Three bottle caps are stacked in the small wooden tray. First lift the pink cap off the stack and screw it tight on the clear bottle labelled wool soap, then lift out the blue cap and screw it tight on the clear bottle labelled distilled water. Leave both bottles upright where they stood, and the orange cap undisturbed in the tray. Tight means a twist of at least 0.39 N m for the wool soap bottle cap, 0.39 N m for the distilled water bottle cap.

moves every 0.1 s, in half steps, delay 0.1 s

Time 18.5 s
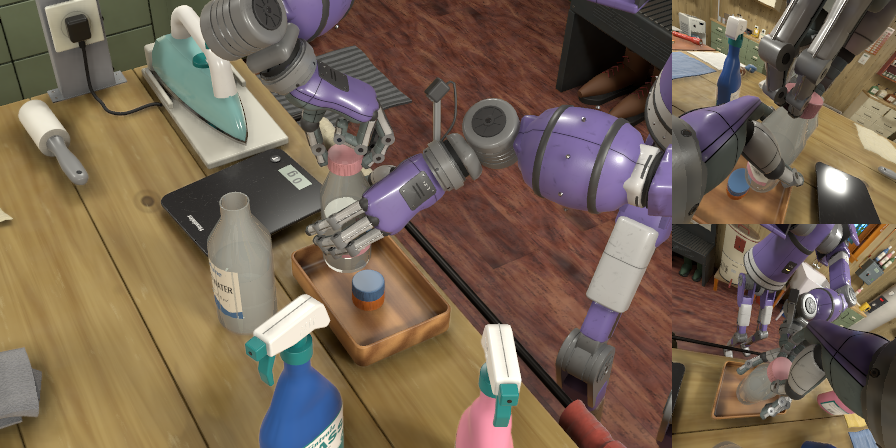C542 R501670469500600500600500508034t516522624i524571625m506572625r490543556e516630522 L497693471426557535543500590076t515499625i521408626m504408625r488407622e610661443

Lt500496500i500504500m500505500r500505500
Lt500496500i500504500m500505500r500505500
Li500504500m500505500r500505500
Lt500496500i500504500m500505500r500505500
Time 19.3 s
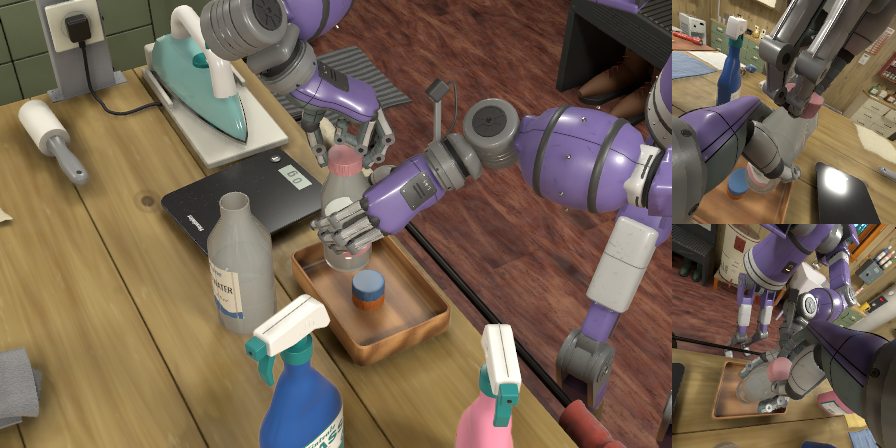C542 R501670469500600500600500508034t515522624i524571625m506572625r490543556e516630522 L497693471426557535543500590056t515491625i521418626m504420625r488420622e610662443

Li500505500m500502500r500499500
Li500505500m500499500
Li500505500m500499500
Li500506500
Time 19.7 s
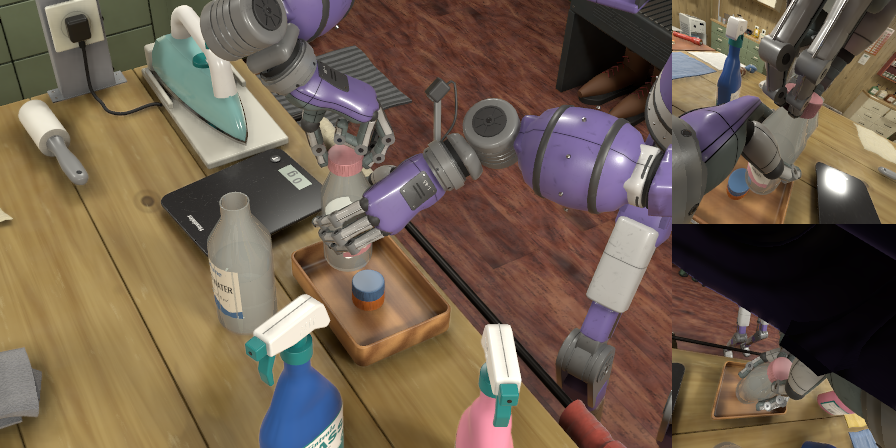C542 R501670469500600500600500508034t515522624i524571625m506572625r490543556e516630522 L497693471426557535543500590053t515492625i521424626m504422626r487420622e610662443

Li500506500
Li500503500
Lt500482499i500509498m500505499r500502500
Lt502466494i500517495m500510498r500504499
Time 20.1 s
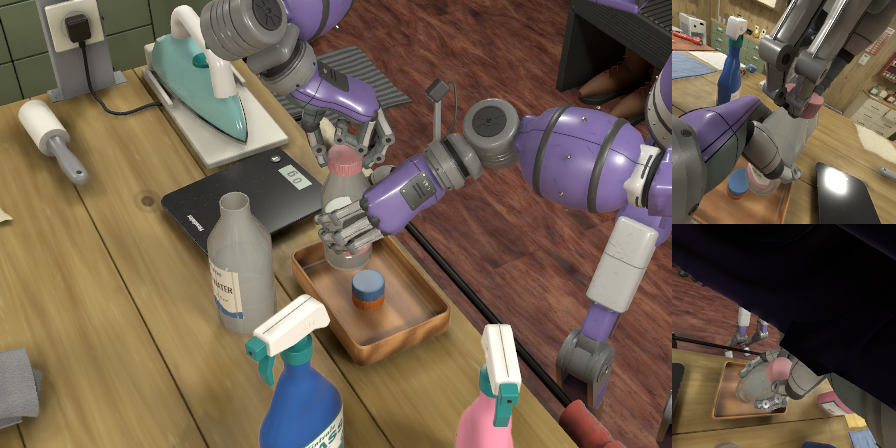C542 R501670469500600500600500508034t515522624i524571625m506572625r490543556e516630522 L497693470426557535543500590052t515492625i521429626m504422626r488419622e610662443

Lt503456488i499523492m500513496r500506499
Lt503459489i499523492r500507499
Lt503459488i499526492m500516496
hold
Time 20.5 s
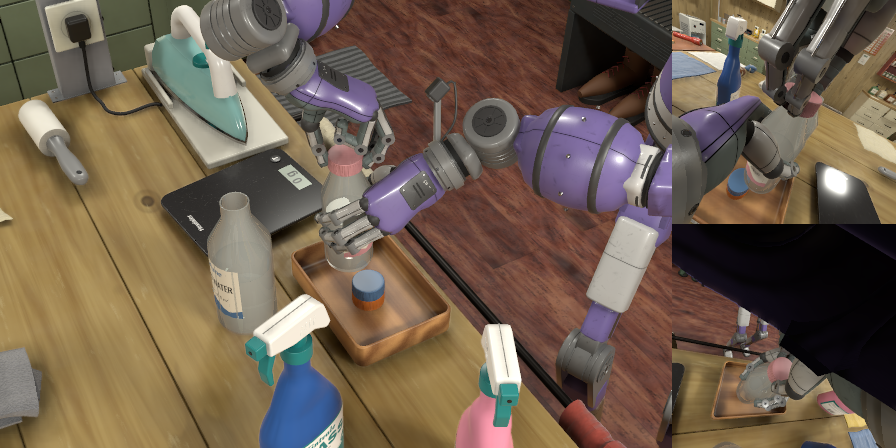C542 R501670469500600500600500508034t515522624i524571625m506572625r490543556e516630522 L497693471426557535543500590044t515486624i521430625m504423625r487420621e610662443

hold
hold
R500498500500508500500
R500500500500546502500
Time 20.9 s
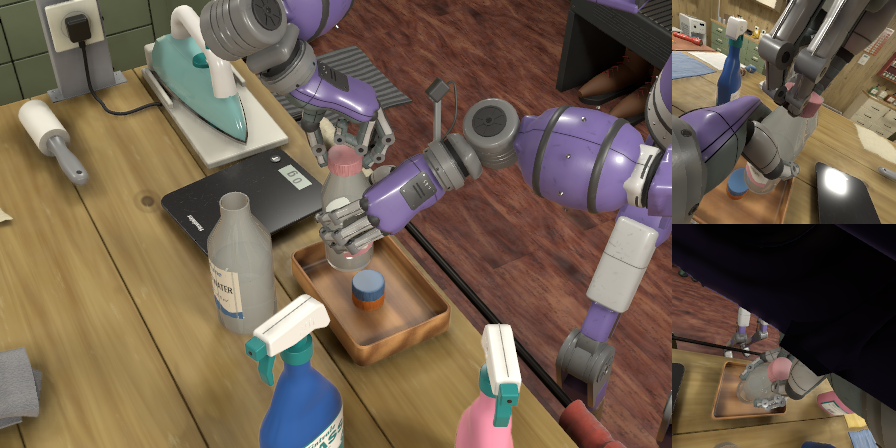C542 R501670469500600500600500508034t515522624i524571625m506572625r490543556e516630522 L497693471426557535543501590044t515486624i521431625m504424625r487421621e610662443

R500500500500586502500t505540483i496479494
R500498502500610500500e491506613
R500498502498616500500
R500498500498616500500
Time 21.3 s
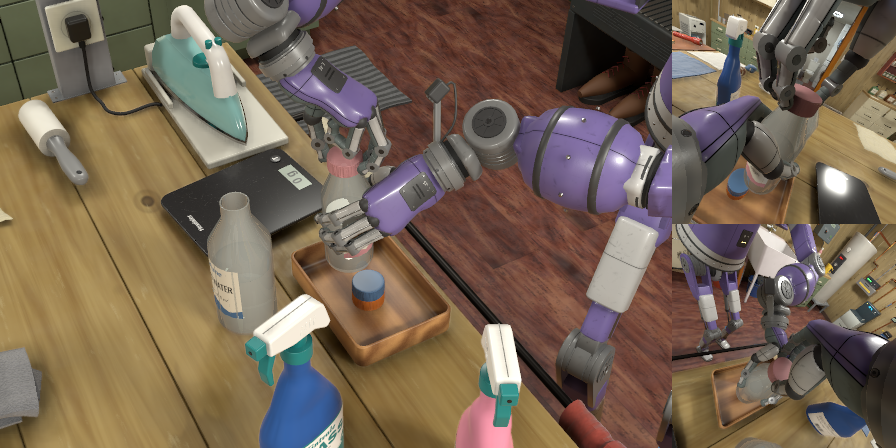C542 R501670469499600501595501468034t515523624i523571625m506572625r490543556e515631536 L497694470426557535543500590043t515486624i521431625m504424625r487421621e610662443

R500498500498616500500
R500498500498616500500
R502498502498612500500
R502498500496606500500
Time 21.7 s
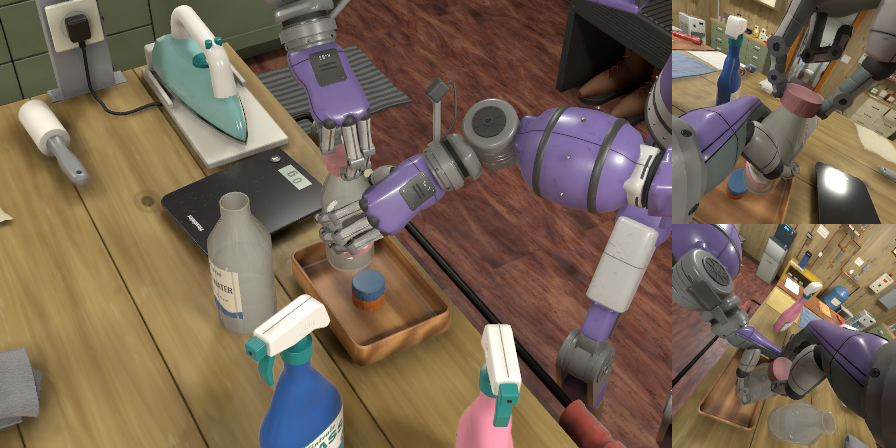C542 R501670469500600501532502405034t515523624i522572625m506572625r490543556e517632558 L497693471426557535543500590043t516486624i521431625m504424625r487421621e610662443

R502498498496602500500e510492529
R500498498498600500500
R500498498498602500500
R500498500498608500500
